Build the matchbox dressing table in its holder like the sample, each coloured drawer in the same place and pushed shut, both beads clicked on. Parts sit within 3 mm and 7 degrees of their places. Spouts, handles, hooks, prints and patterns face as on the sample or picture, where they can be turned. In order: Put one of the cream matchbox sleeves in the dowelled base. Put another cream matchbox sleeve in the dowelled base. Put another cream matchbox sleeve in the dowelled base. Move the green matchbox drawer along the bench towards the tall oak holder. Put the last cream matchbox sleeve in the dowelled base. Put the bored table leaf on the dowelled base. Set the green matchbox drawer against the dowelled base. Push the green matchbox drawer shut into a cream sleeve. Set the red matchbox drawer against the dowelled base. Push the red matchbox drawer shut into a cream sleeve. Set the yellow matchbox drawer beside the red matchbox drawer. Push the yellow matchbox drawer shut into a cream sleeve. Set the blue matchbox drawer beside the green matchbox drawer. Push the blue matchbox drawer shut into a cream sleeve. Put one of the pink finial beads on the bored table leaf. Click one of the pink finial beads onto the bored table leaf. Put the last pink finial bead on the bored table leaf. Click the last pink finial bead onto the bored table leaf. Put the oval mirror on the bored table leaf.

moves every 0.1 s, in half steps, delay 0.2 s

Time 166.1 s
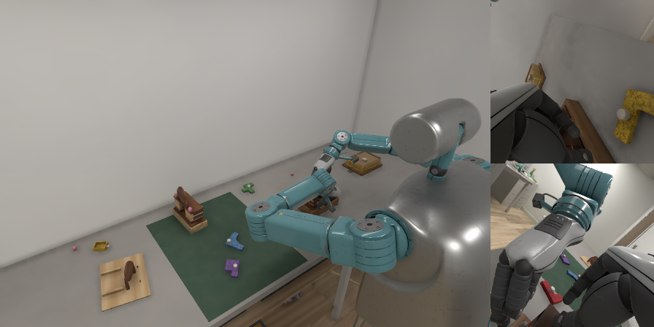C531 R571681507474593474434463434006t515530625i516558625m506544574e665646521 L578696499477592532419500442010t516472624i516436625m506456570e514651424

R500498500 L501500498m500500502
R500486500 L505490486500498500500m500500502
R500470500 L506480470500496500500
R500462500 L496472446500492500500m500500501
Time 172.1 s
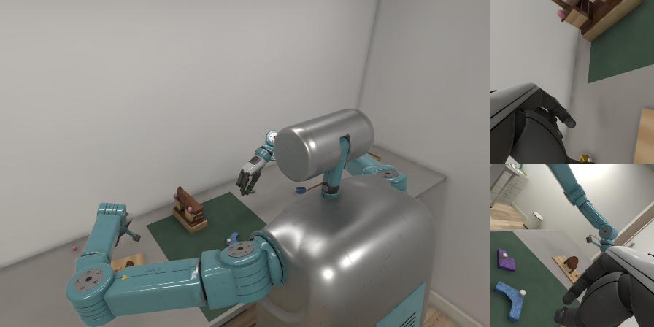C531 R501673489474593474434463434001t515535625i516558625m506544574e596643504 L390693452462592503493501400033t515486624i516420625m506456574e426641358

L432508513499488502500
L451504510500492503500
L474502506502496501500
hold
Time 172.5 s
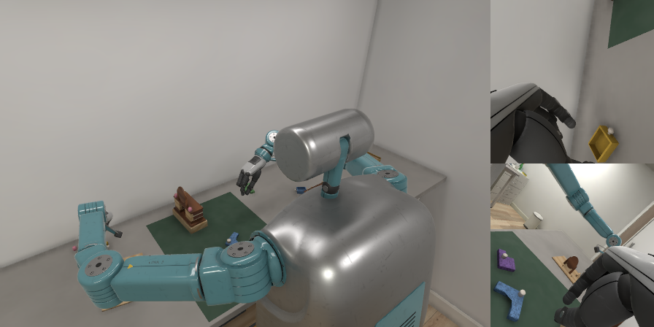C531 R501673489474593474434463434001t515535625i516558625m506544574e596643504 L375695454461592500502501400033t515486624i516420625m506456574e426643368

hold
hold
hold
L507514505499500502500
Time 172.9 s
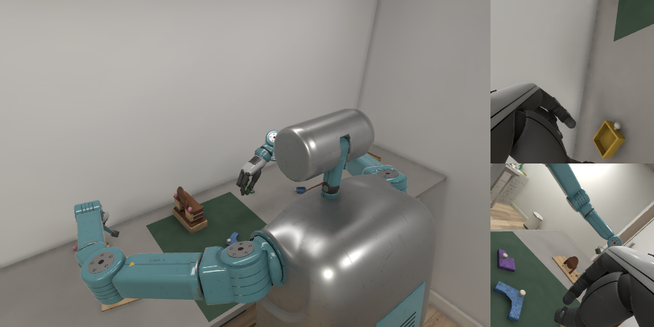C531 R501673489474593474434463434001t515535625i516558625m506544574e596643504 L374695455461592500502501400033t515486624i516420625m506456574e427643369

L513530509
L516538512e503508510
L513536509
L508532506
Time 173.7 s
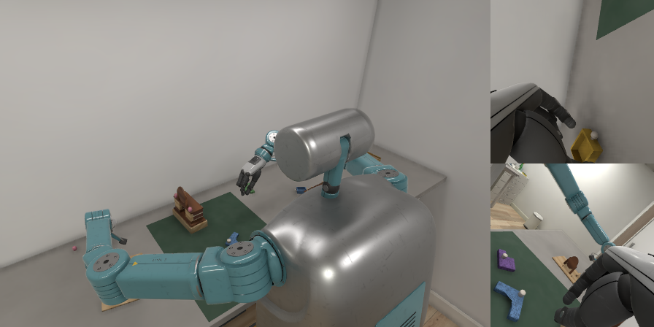C531 R501674489474593474434463434001t515535625i516558625m506544574e596643503 L377705457461592499502500400033t515486624i516420625m506456574e428646371

hold
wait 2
L500500500t500494500i500505500
hold
hold
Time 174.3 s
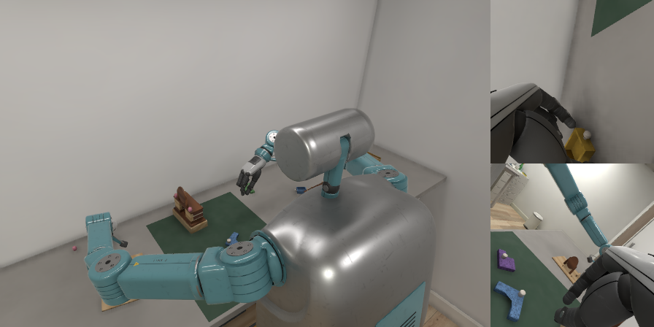C531 R501673489474593474434463434001t515535625i516558625m506544574e596643503 L377708457461592500502500400033t515486624i516420625m506456574e428647372

Lt500496500i500504500
Lt500497500i500504500
Li500504500
Lt499497500i499504500
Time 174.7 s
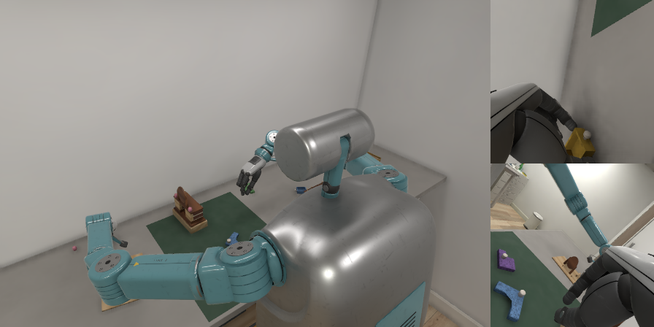C531 R501673489474593474434463434001t515535625i516558625m506544574e596643503 L377708457461592500502500400024t516480624i516426625m506456574e428647372

Lt499497500i499504500
Lt500496500i500504500
Lt500496500i500505500
Lt500498500i500503500
Lt501495499i501506499m500500498
Lt501493498i501508498m500500497
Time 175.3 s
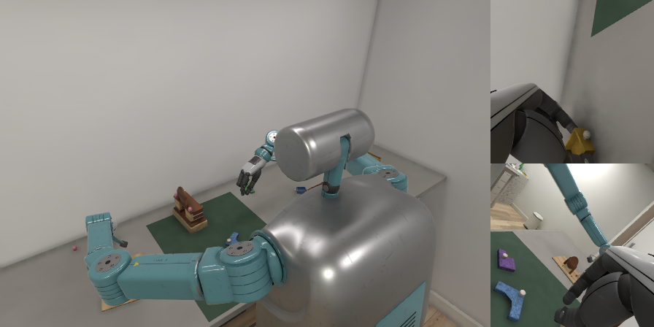C531 R501673489474593474434463434001t515535625i516558625m506544574e596643503 L377708457461592500502501400018t515477625i515431626m506456574e428647372

Lt500491498i501510498m500500497
Lm500500497
Lt500491499m500500497
Lm500500497
Lm500500497
hold
L500498500m500500497
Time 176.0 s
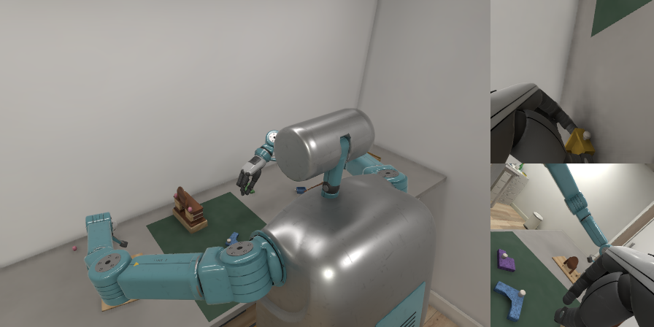C531 R501673489474593474434463434001t515535625i516558625m506544574e596643503 L377708457461592500502500400017t515476625i515432626m507456568e428647372

L500484500
L506470499
L525464496500504500500m500499497
L549464490500506500500
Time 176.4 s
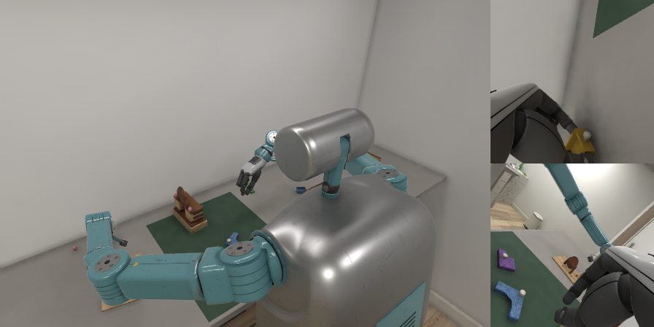C531 R501673489474593474434463434001t515535625i516558625m506544574e596643503 L377706457461592500502501400017t515476625i515432626m507456565e428647372

L575468484498510499500
L597472480500514500500
L608474478500516500500
L611474478500516500500
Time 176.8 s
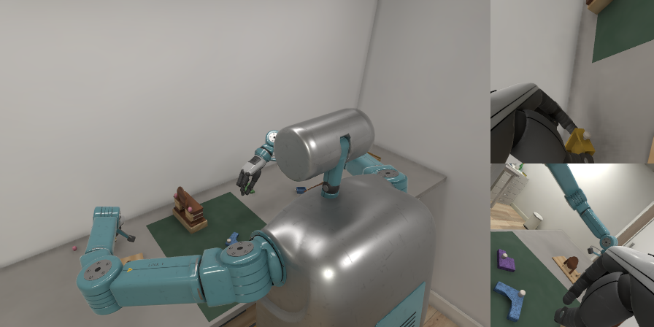C531 R501673489474593474434463434001t515535625i516558625m506544574e596643503 L391698454460592502495500400017t515476625i515432626m507455563e426643361

L611474481498518499500
L612474483500518497500e500486468
L613472489500518497500e500486483
L613470496500518500500e498488499
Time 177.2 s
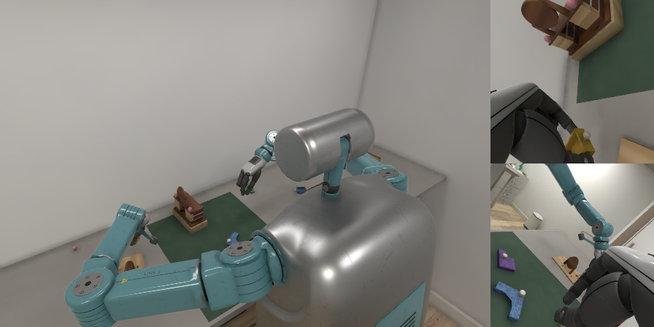C531 R501673489474593474434463434001t515535625i516558625m506544574e596643503 L411693451460592506485500401017t515476625i515432626m507455563e426641353

L610470507500520500500e498498513
L608468517500520497500e497500532
L606464530500522497500
L600464541500522500500
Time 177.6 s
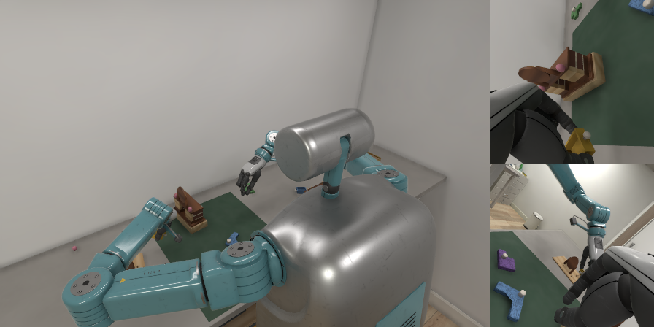C531 R501673489474593474434463434001t515535625i516558625m506544574e596643503 L434686451461591512472501404017t515476625i515432626m507455563e426639352

L595464552500522500500
L588462559500522500500
L577466557501520498500
L566470549501518498500e514486574
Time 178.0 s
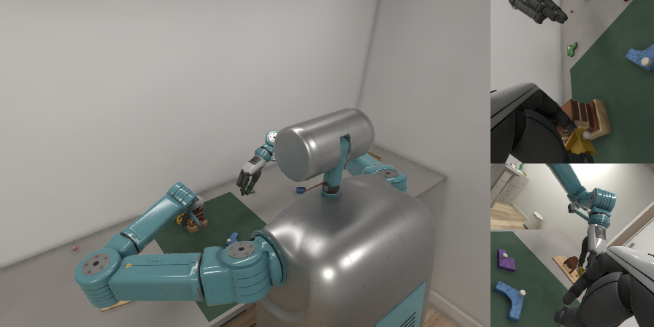C531 R501673489474593474434463434001t515535625i516558625m506544574e596643504 L455679460464592518457501410017t515476625i515432626m507455563e426640365

L551478538500514500500
L536484528500510500500
L520492514
hold
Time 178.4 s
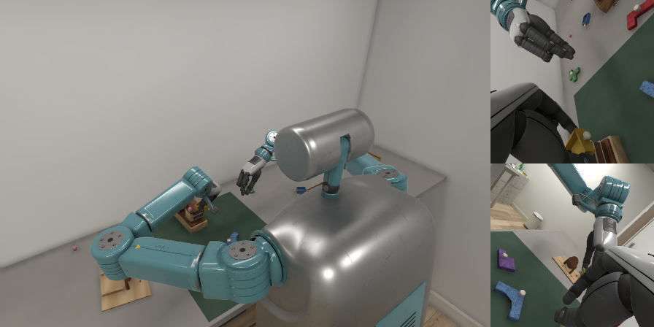C531 R501673489474593474434463434001t515535625i516558625m506544574e596643504 L468673470466592522447501415017t515476625i515432626m507455563e428638381

L500500500
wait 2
B498497500
B494488500
B488476501
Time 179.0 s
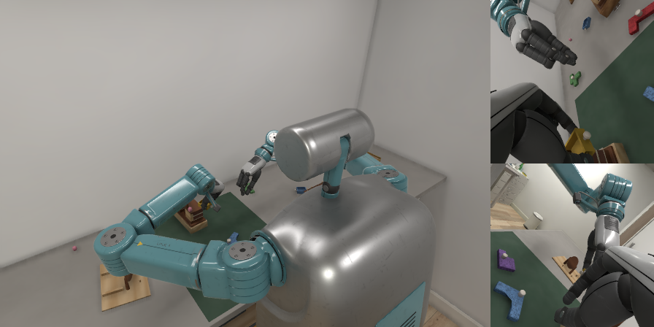C531 R501673489474593474434463434001t515535625i516558625m506544574e596643504 L470673471467592522446501416017t515476625i515432626m507455563e429637383

B482464501
B478455501
B475449501
B473446502
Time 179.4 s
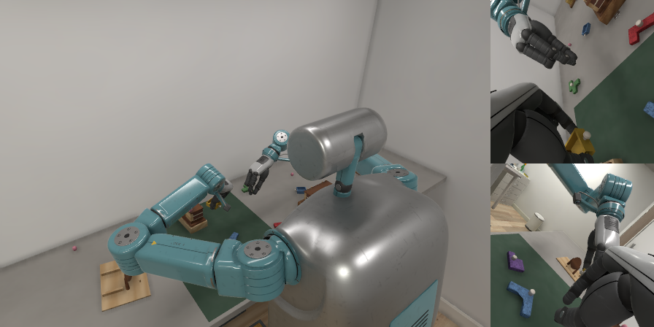C531 R511674491474593474434463434001t515535625i516558625m506544574e606643505 L479673472467592522446501416017t515476625i515432626m507455563e439637384

B472446502
B474449501
B477455501
B482464501
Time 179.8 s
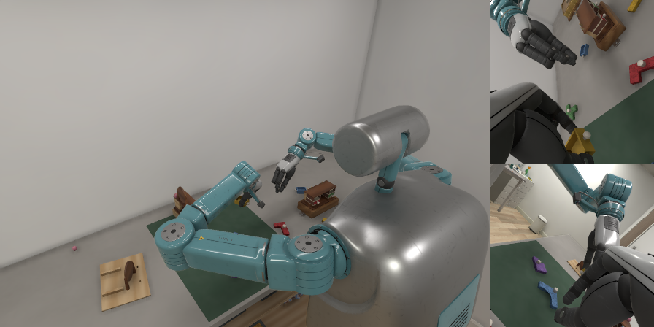C531 R537673494474593473435463434001t515535625i516558625m506544574e631643509 L505673476467592522447501415017t515476625i515432626m507455563e465637388

B487475501
B493487500
hold
hold
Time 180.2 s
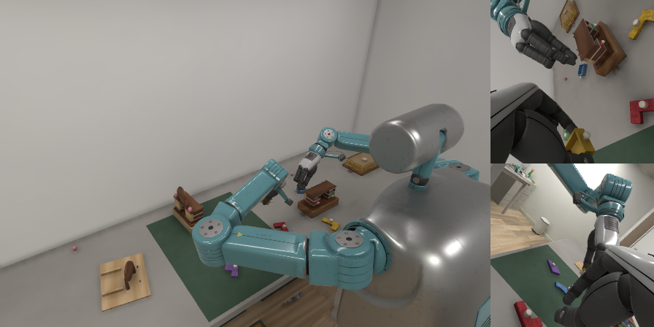C531 R555673497474593473435463434001t515535625i516558625m506544574e649643512 L523672478467592522447501415017t515476625i515432626m507455563e483637390

hold
hold
hold
hold
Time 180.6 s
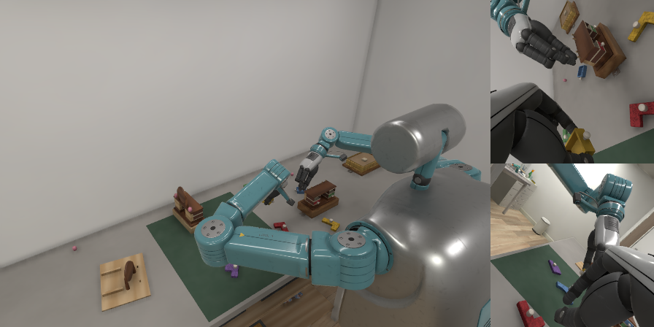C531 R555673497474593473435463434001t515535625i516558625m506544574e650643512 L524673478467592522447501415017t515476625i515432626m507455563e484637390

hold
R520506514 L520504502500504500500
R540512526 L543508506500508500500
R556518538 L566514511500512500500
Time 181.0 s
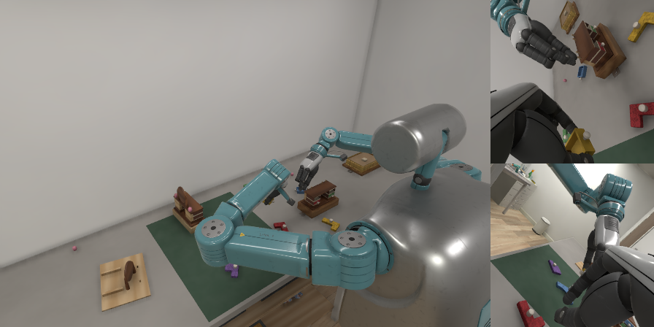C531 R557674498474593473435463434001t515535625i516558625m506544574e651643512 L525673478467592522446501416017t515476625i515432626m507455563e484638391

R560518540 L581518514500514500500
R553516536502500501500 L593522515500518500500
R540512526 L597522516500518500500
R521508515 L600522515500518500500
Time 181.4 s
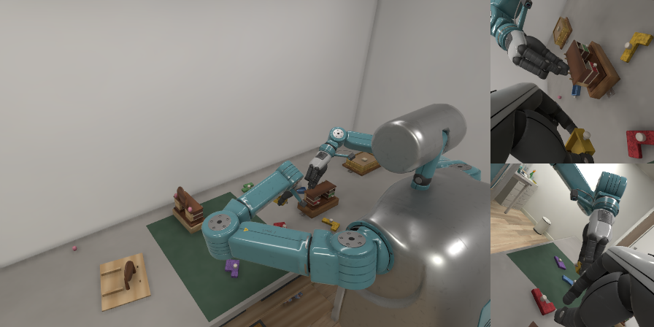C531 R567677505474593474435463434001t515535625i516558625m506544574e658645512 L539676481469592525439501421017t515476625i515432626m507455563e487640398

L600522515501518498500e543512563
Re499492502 L600520518501520498500
L599520517500520500500
L597522516500518500500
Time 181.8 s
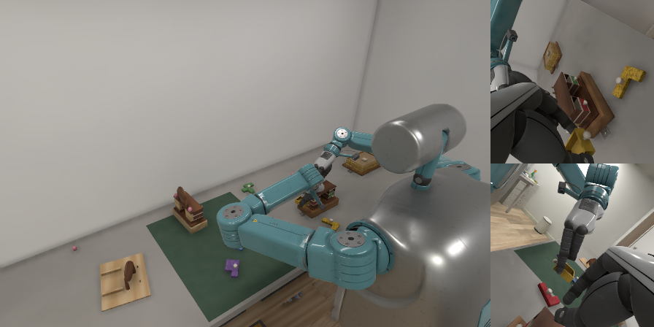C531 R571678507474593474435463434001t515535625i516558625m506544574e662645511 L562681485473592529428501431017t515476625i515432626m507455563e498644414

L592524516500516500500
L575524522501516498500
L556526525501512498500
L523524526501508498500
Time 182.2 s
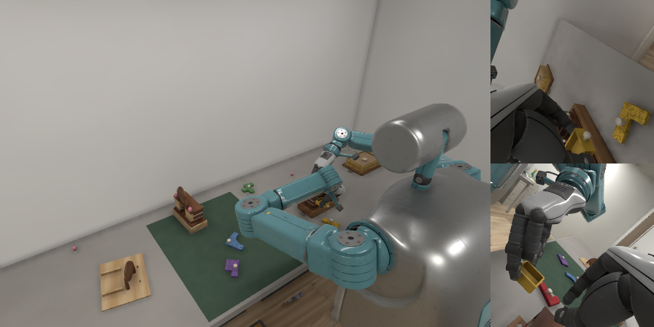C531 R571678507474593474435463434001t515535625i516558625m506544574e662644511 L579685488476592532421501439017t515476625i515432626m507455563e507646423

L497520525
L490512515500500500500
L494504505
hold
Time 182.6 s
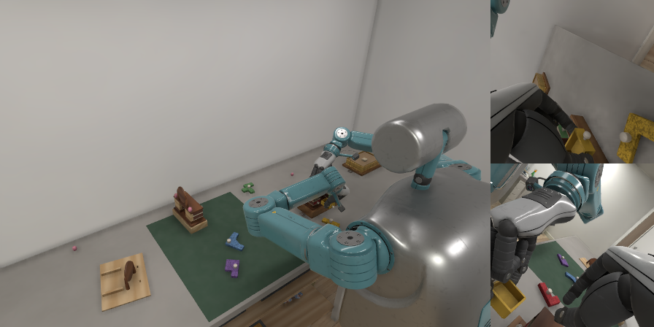C531 R571678507474593474435463434001t515535625i516558625m506544574e662644511 L583690493478592533418501443017t515476625i515432626m507455563e512649426

hold
hold
R500514500 L493500507t501489498i501510498
R498528499497500500500 L485502514t502484496i502515496
R498530499 L480502518499500502500t502483496i503516496
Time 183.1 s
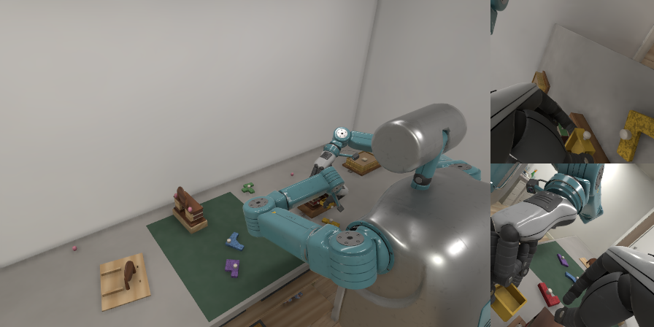C531 R571678507474593474435463434001t515535625i516558625m506544574e662644511 L583690493478592533418501443017t515476625i515432626m507455563e512649426

R498522499 L481502516t502482495i503517495
R501514498 L490500510i503518495
R501512498 L497500505
hold
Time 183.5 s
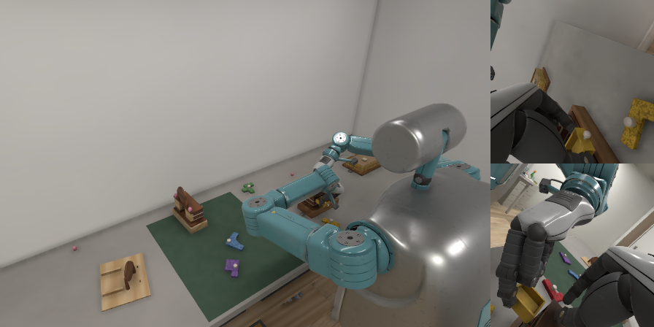C531 R571684507473593473435462434000t515536625i516558625m506544574e661647511 L579690497478592533418500442016t515475624i515432626m507455563e511648426

R500508500 L500500500
hold
Rt499496500
Rt499495501
hold
Rt499494501 L499500502
Rt499494502 L496502502
Rt499494502 L494502505
